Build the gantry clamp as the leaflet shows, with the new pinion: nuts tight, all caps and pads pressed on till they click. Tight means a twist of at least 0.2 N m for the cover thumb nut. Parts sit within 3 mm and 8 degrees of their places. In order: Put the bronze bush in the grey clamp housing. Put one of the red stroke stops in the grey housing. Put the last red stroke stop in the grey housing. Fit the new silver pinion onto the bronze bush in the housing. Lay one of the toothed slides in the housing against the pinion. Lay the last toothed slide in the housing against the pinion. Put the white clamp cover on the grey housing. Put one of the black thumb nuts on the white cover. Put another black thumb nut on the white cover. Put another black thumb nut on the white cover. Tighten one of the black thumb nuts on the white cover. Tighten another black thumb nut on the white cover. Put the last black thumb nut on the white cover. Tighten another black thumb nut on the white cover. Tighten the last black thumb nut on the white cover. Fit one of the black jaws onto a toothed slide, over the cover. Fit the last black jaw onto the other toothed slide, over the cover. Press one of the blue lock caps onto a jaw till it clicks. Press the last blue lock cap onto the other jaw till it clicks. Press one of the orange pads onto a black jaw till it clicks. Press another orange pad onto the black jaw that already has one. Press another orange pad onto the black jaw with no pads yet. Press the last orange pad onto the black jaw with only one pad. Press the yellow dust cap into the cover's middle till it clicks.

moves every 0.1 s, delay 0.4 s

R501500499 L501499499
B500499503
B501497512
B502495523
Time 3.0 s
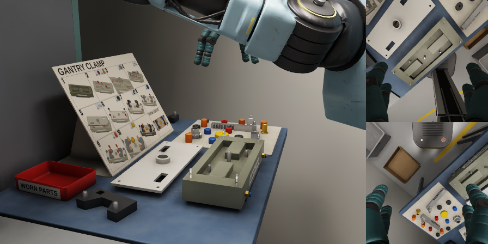C515 R584520490500600500409500458112t519434631i519566631m481566631r481434631e658445482 L526520470500600500591500542112t519566631i519434631m481434631r481566631e482478409

B503493534
B503491544
B504488554
B505486562
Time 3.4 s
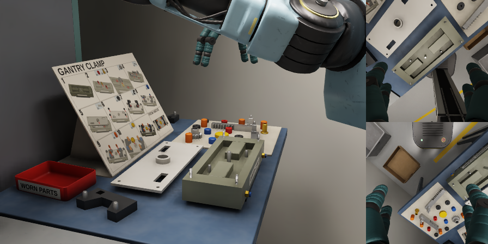C515 R582520490500600500410500455112t519434631i519566631m481566631r481434631e657445483 L525520469500600500589500545112t519566631i519434631m481434631r481566631e483478407

B506485568
B507485573
L501500500 B507484577
B507483578
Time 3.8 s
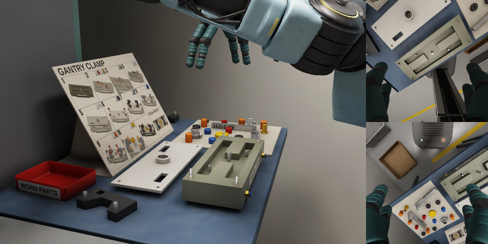C515 R574520489500600500418500443112t519434631i519566631m481566631r481434631e649445492 L520520460500600500582500557112t519566631i519434631m481434631r481566631e486478395

B507483577
B506484575
B506485571
B506486565
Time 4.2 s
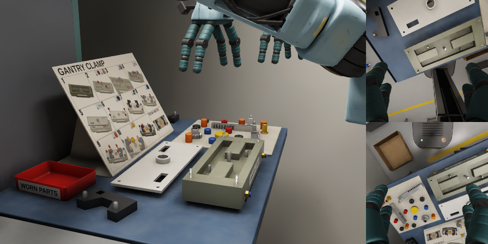C515 R560520486500600500433500426112t519434631i519566631m481566631r481434631e634445505 L514520445500600500567500574112t519566631i519434631m481434631r481566631e496479374

B505488558
B504490549
B503491539
B502493529
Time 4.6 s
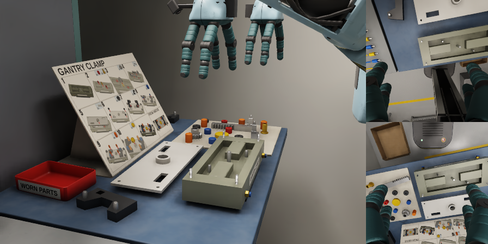C515 R549520479500600500451500413112t519434631i519566631m481566631r481434631e615445515 L513520429500600500549500587112t519566631i519434631m481434631r481566631e511479356

B501496518
hold
hold
B500500500
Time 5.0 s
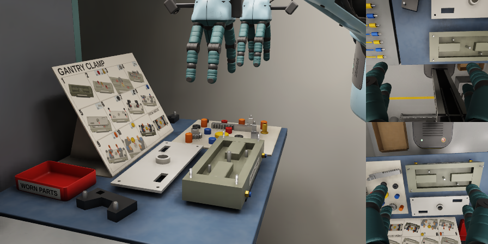C515 R543520474500600500463500407112t519434631i519566631m481566631r481434631e602445519 L513520420500600500537500593112t519566631i519434631m481434631r481566631e523479346

R501503500 L501502500
R501510500e499509500 L502509500e500510500
R502518501e499518500 L502518500e500519500
R502524501e499525500 L501525500e500525500
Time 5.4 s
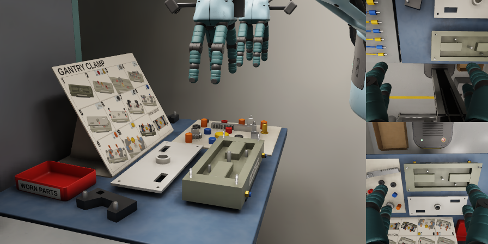C515 R541520473500600500466500406112t519434631i519566631m481566631r481434631e599445519 L514520418500600500534500594112t519566631i519434631m481434631r481566631e526479344

R501525500e499526500 L501526500e500526501
R501521500e500524500 L501521501e500523501
R501512500e500516500
hold
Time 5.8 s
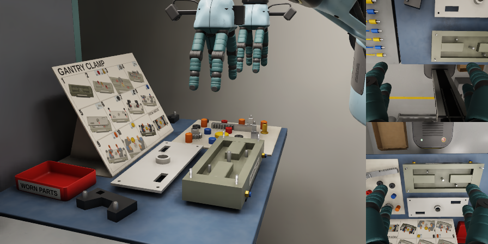C515 R541525473500600500466500406112t519434631i519566631m481566631r481434631e599448519 L514525418500600500534500594112t519566631i519434631m481434631r481566631e526481344

hold
hold
hold
R504503506500498500500t500512500i500488500m500488500r500512500e499506510
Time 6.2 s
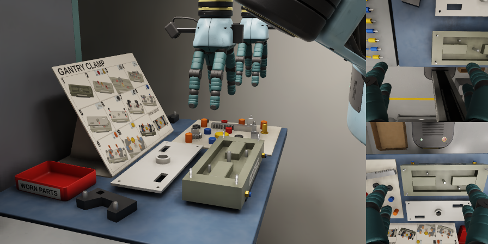C515 R541531473500600500466500406112t519434631i519566631m481566631r481434631e599456519 L514531418500600500534500594112t519566631i519434631m481434631r481566631e526489344

R507507515500494501500e500513522 L501500500
R512514530500489501500t500511500i500489500m500489500r500511500e504524540
R516520543500484502500t500510499i500490499m500490499r500510499e511535552
R520525554501480502500t500511500i500490500m500490500r500510500e519546560
R522528560501478502500t500511500i500489500m500489500r500511500e528555560
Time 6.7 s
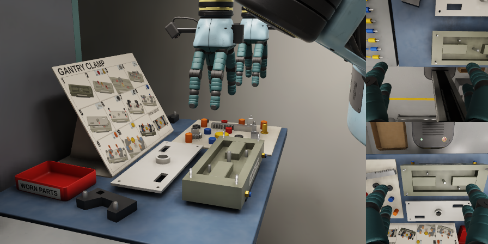C515 R542531473500600500466500406111t519437632i519564632m481564632r481436632e599457520 L514531418500600500534500594112t519566631i519434631m481434631r481566631e526489344

R524529562501477502500t500512500i500489500m500489500r500511500e536563556
R524530562501476502500t500511500i500489500m500489500r500511500e543567547
R524530562501476502500t500512500i500489500m500489500r500511500e548570536
R523530562501476502500t500512500i500489500m500489500r500511500e552571525
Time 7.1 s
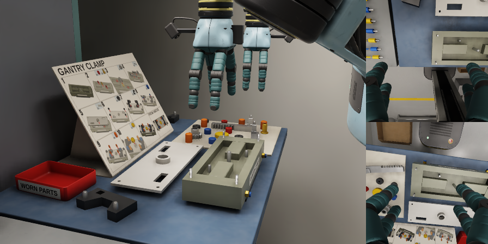C515 R546537486498600500482499402081t519452631i519549631m481549631r481451631e603467537 L514531418500600500534500594112t519566631i519434631m481434631r481566631e526489344

R524530562501477502500t500511500i500488500m500488500r500512500e554568513
R524530563502477502500t500506500i500488500m500488500r500512500
R524530563502477502500t500504500i500494500m500494500r500506500 L501500499
R524530562501477502500i500498499m500498499r500502499
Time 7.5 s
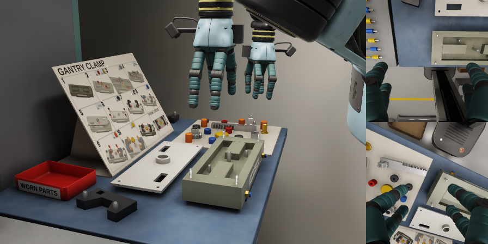C515 R554547507495600498511498401054t519466631i519537631m481537631r481463631e617490554 L514531418500600500534500594112t519566631i519434631m481434631r481566631e526489344

R523529559501477502500t500506499i500493498m500493498r500507498
R521527554501479501500t500501500i500498500m500498500r500502500
R516524540501485501500
R510520524501491500500t500498500
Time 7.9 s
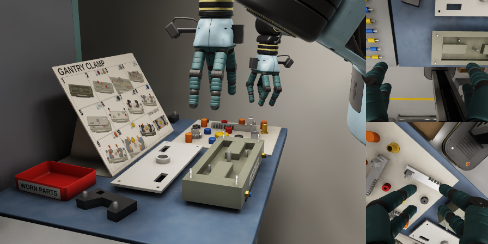C515 R561558529493600496538499407032t519476631i519524632m481524632r481476632e637513557 L514531418500600500534500594112t519566631i519434631m481434631r481566631e526489344

R505513511
R502506504501498500500
hold
hold
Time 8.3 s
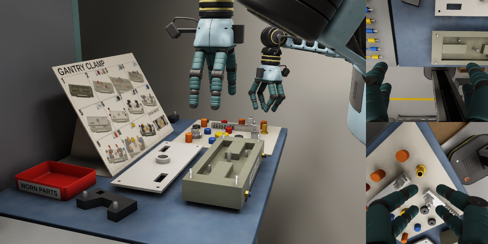C515 R568567548492599493559499419026t519479631i519522631m481522631r481478631e648524552 L514531418500600500534500594112t519566631i519434631m481434631r481566631e526489344

R501499499
hold
hold
hold
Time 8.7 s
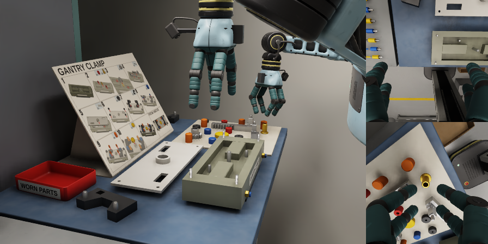C515 R569571551492599493562499422028t519478631i519522631m481522631r481478631e650524551 L514531418500600500534500594112t519566631i519434631m481434631r481566631e526489344

R501499498
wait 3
R498504497
R495511495501499500500
R493519495
R492524495501499501500
R495524496500499501500e496492503
R498521497t500505500i500494500m500494500r500506500e498493502
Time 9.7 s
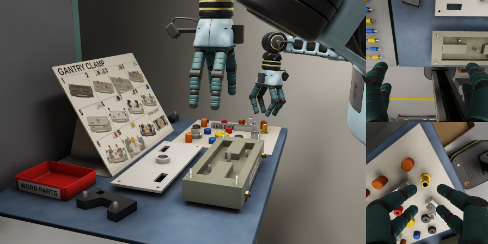C515 R569571550492599493562500422028t519478631i519522631m481522631r481478631e650524551 L514531418500600500534500594112t519566631i519434631m481434631r481566631e526489344

R500513499e498493502
Rt500505500i500494500m500494500r500506500e498496501
Rt500505500i500494500m500494500r500506500
Rt500501500i500497499m500497499r500503499
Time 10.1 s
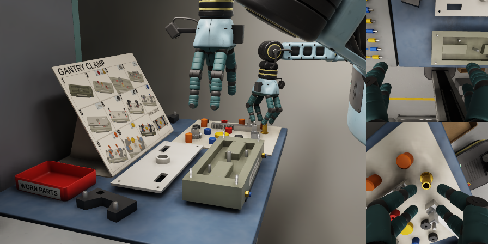C515 R567578549492600494563500423028t519478631i519522631m481522631r481478631e647522553 L514531418500600500534500594112t519566631i519434631m481434631r481566631e526489344

Rt500505498i500491497m500491497r500509497
Rt500509496i500486494m500486494r500514494
Rt500511495i500484493m500485493r500515493
R501498499t500510496m500490495r500510495
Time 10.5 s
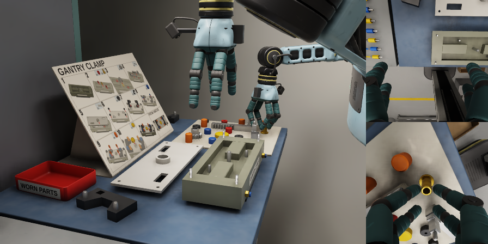C515 R566582549492599494564500423016t519484631i519516631m481516631r481484631e647520553 L514531418500600500534500594112t519566631i519434631m481434631r481566631e526489344

R501492499t500509497
R501483498
R499469494
R495459488500499500500
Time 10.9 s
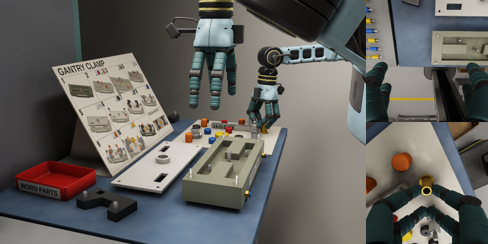C515 R566582549492599494564500423011t519486630i519513630m481506628r481494628e647520553 L514531418500600500534500594112t519566631i519434631m481434631r481566631e526489344

R489458473500497500500
R483465458500495499500
R477476445500494499500
R473486437500494500500
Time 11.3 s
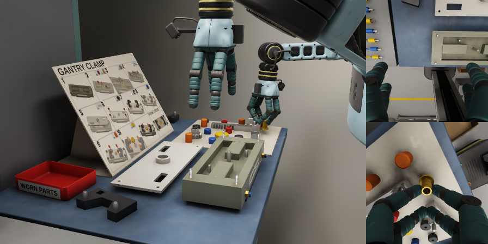C515 R566577548491599494563501423010t519486630i519513630m481506628r481494628e648520553 L514531418500600500534500594112t519566631i519434631m481434631r481566631e526489344

R472493433499493500500e444468508
R472495431499493500500
R472496432499493500500
R472496431499493500500
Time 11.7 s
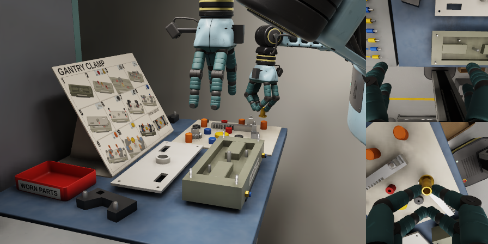C515 R562566539492599494566501425010t519486630i519513630m481506628r481494628e640515556 L514531418500600500534500594112t519566631i519434631m481434631r481566631e526489344

R472496431499493501500
R471496430499493501500e430473475
R471496430498493501500e432477468
R471496431498493501500e436480462
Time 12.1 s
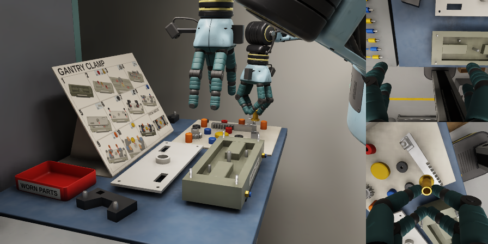C515 R550563514493600494573501431010t519486630i519513630m481506628r481494628e619504558 L514531418500600500534500594112t519566631i519434631m481434631r481566631e526489344

R472496431498493501500
R472496432499493501500
R473498434499493501500
R476501440499494501500
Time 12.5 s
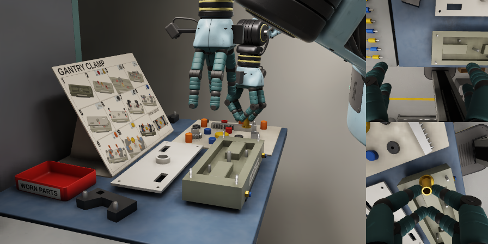C515 R540561491494600494578501437010t519486630i519513630m481506628r481494628e594494550 L514531418500600500534500594112t519566631i519434631m481434631r481566631e526489344

R484508457499496501500
R491513476
R497511491499499501500
R500506498
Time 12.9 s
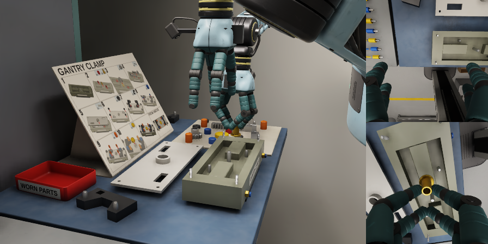C515 R530560468495600493583501444010t519486630i519513630m481506628r481494628e574490535 L514531418500600500534500594112t519566631i519434631m481434631r481566631e526489344

hold
hold
hold
hold
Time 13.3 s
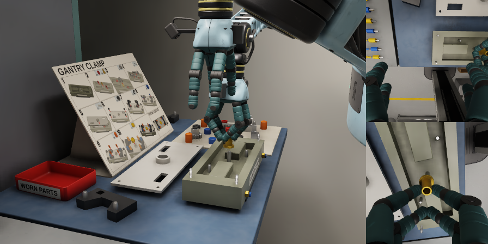C515 R525563457495600493585501447010t519486630i519513630m481506628r481494628e566492525 L514531418500600500534500594112t519566631i519434631m481434631r481566631e526489344

hold
R501500502
hold
hold
hold
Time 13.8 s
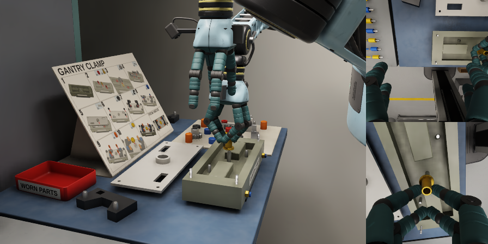C515 R525564456494600492585501447010t519486630i519513630m481506628r481494628e566492525 L514531418500600500534500594112t519566631i519434631m481434631r481566631e526489344

hold
R503500500499500500500
R503501500
R503503501499499500500
R502505501
R502506501
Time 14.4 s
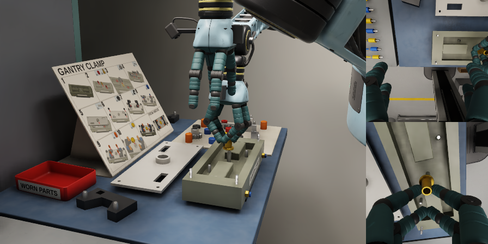C515 R525564457494600492585501447010t519486630i519513630m481506628r481494628e566492526 L514531418500600500534500594112t519566631i519434631m481434631r481566631e526489344

R502507500
R502507500
R501507500
R501506501
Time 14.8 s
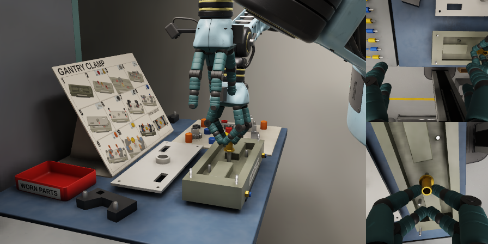C515 R525565457494599491585500448010t519486630i519513630m481506628r481494628e566493526 L514531418500600500534500594112t519566631i519434631m481434631r481566631e526489344

R501506501
R501506500
R501506500
R501506500
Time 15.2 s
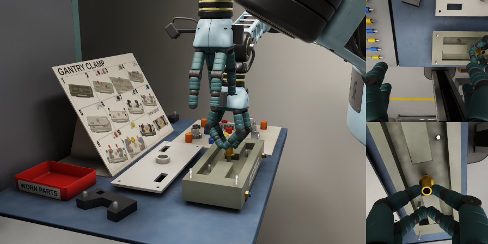C515 R525568457495599491586500448010t519486630i519513630m481506628r481494628e565494526 L514531418500600500534500594112t519566631i519434631m481434631r481566631e526489344

R502507501
R502507501
R502507501
R501507501
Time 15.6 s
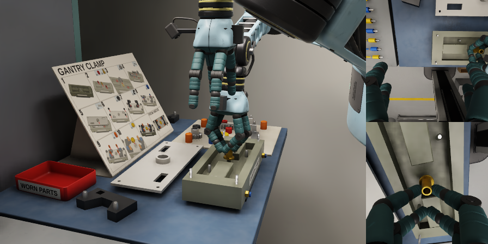C515 R525570457495599491586500448010t519487630i519513630m481506628r481494628e565495526 L514531418500600500534500594112t519566631i519434631m481434631r481566631e526489344

R501506501
hold
hold
hold
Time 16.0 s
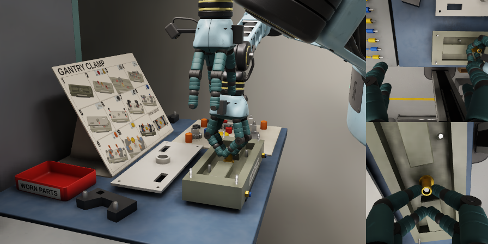C515 R525572457494599491586500448010t518486630i519513630m481506628r481494628e564496526 L514531418500600500534500594112t519566631i519434631m481434631r481566631e526489344

R502501500t500505498i500492497m500496498r500504498
Rt500501500i500501500m500499500r500499500
R502502501t500498500i500502500m500502500r500498500
R501500501t500496500i500504500m500504500r500496500
R501493501t500494500i500506500m500509501r500492501
R502484503t500497500i500503500m500506501r500494501
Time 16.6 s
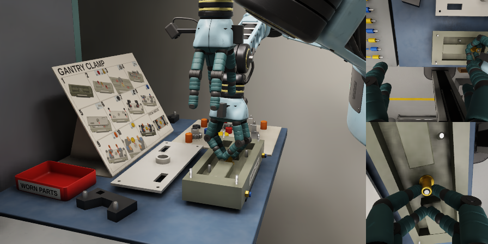C515 R525574457495599491586500448011t518486630i519513630m481506628r481494628e564497526 L514531418500600500534500594112t519566631i519434631m481434631r481566631e526489344

R504474514499498501500t500494500i500507500m500512502r500488502
R506469528497496501500t500495500i500506500m500511502r500490502
R508477546496492502500t500496501r500491502
R510489561495490502500e546505549
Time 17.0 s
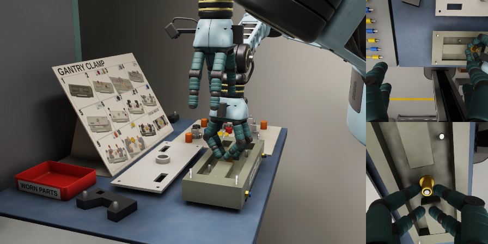C515 R525573457494599491586500448021t518481630i519518631m481512628r481488628e564497526 L514531418500600500534500594112t519566631i519434631m481434631r481566631e526489344

R512499570494488502500m500503501r500497501
R512503572494488502500
R513504573494488502500
R513505573494488502500
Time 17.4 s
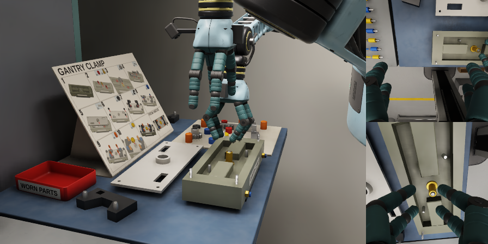C515 R527565467493599487588500453032t518476631i519524631m481522630r481478631e571494534 L514531418500600500534500594112t519566631i519434631m481434631r481566631e526489344

R513505573494487502500
R512505573494487502500
R512505573494488502500
R512505573494488501500
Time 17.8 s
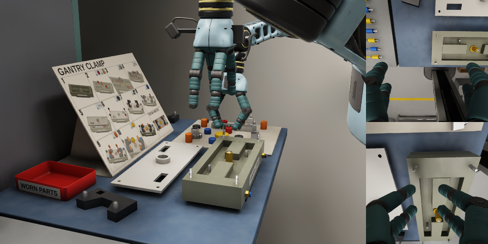C515 R531565492493597478594500466032t518476631i519524631m481524631r481476631e591500551 L514531418500600500534500594112t519566631i519434631m481434631r481566631e526489344

R512505573494488501500e525509504
R512505572494488500500e515506502
R511509568494488500500e506503500
R510513560495490500500
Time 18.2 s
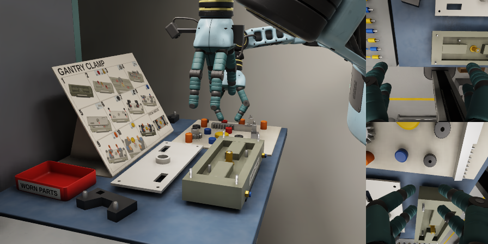C515 R534566513493595470598500479032t518476631i519524631m481524631r481476631e609507557 L514531418500600500534500594112t519566631i519434631m481434631r481566631e526489344

R507517541497493500500
R505518522499496500500
R503514508
hold
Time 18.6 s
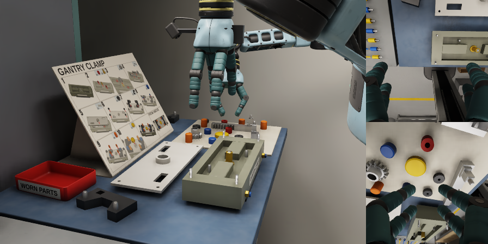C515 R538568538498592462600500493032t518476631i519524631m481524631r481476631e616510558 L514531418500600500534500594112t519566631i519434631m481434631r481566631e526489344

hold
hold
hold
hold
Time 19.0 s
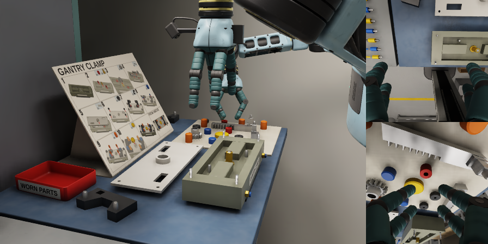C515 R540574549500591458600500500032t518476631i519524631m481524631r481476631e615511558 L514531418500600500534500594112t519566631i519434631m481434631r481566631e526490344

hold
R500499498
hold
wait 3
R501503498
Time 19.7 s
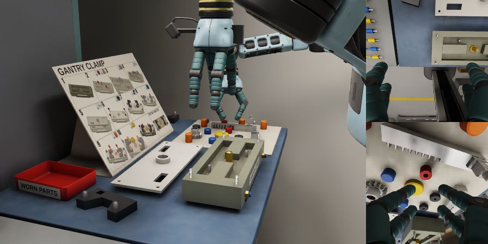C515 R540575549500591459600500499032t518476631i519524631m481524631r481476631e615512558 L514531418500600500534500594112t519566631i519434631m481434631r481566631e526490344

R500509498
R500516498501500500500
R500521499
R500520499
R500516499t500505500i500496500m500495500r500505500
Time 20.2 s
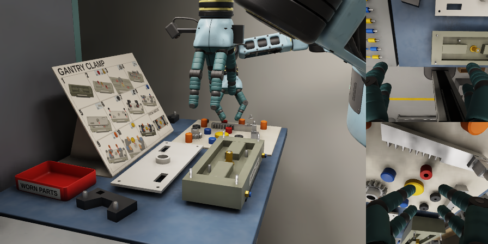C515 R540575549500591459600500499032t518476631i519524631m481524631r481476631e615512558 L514531418500600500534500594112t519566631i519434631m481434631r481566631e526490344

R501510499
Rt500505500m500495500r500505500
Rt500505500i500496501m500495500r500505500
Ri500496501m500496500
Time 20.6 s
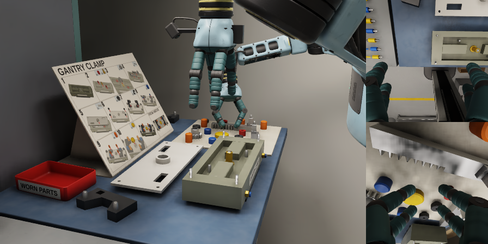C515 R540582548500591459600499499032t518476631i519524631m481524631r481476631e613513558 L514531418500600500534500594112t519566631i519434631m481434631r481566631e526490344

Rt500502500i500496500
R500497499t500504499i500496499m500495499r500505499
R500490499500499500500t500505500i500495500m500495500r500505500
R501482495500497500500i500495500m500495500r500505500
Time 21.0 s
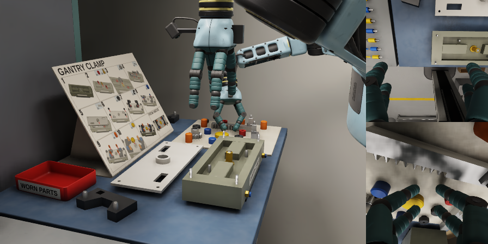C515 R540584548500591460600500499021t518483631i519520631m481518631r481482631e613514558 L514531418500600500534500594112t519566631i519434631m481434631r481566631e526490344

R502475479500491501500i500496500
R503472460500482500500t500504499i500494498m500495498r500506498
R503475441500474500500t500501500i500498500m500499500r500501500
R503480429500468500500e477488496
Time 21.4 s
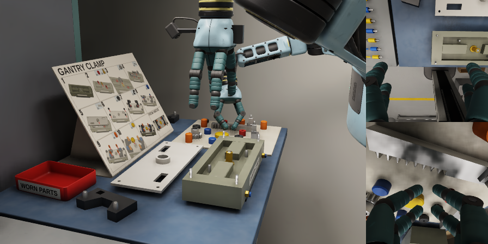C515 R540583548500591460600500500013t518487631i519516631m481514631r481486631e613514558 L514531418500600500534500594112t519566631i519434631m481434631r481566631e526490344

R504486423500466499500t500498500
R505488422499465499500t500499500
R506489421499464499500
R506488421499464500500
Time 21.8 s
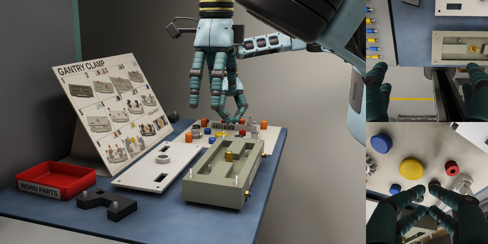C515 R540575537506592461599500517004t518491631i519510630m481510630r481491630e612511558 L514531418500600500534500594112t519566631i519434631m481434631r481566631e526490344

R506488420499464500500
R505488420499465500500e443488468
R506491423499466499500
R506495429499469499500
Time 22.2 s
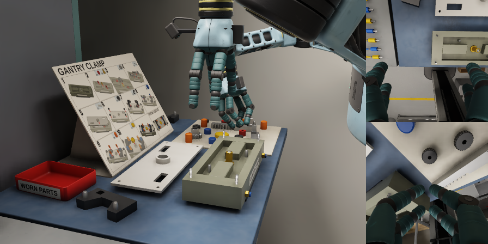C515 R541570511522592467583499555006t518489631i519511631m481511631r481490631e600508556 L514531418500600500534500594112t519566631i519434631m481434631r481566631e526489344

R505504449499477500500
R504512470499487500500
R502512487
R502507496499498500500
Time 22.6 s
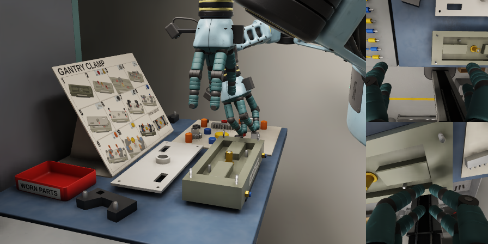C515 R543566482535592481549499587006t518489631i519511631m481511631r481490631e581504546 L514531418500600500534500594112t519566631i519434631m481434631r481566631e526489344

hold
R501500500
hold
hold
